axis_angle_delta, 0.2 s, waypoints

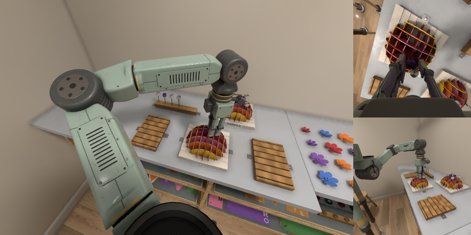R 586 -164 111, 0 0 -100, 99 10 0, 31. Base. Camera 238 -5 515, 72 -4 -70, -6 -100 0

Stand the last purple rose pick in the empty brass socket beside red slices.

position: 0.0 0.0 0.0; gripper: 3.4
base: 0.0 0.0 0.0
